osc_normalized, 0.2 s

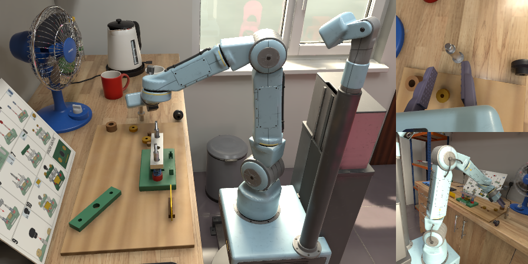R 440 -185 91, 23 -74 -63, -95 -30 0, 41. Base. Camera 358 889 664, -8 -84 -54, -100 8 1

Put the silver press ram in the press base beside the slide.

[0.004, -0.008, -0.014, -0.003, -0.001, 0.011, -0.15, 0.000, 0.000, 0.000]
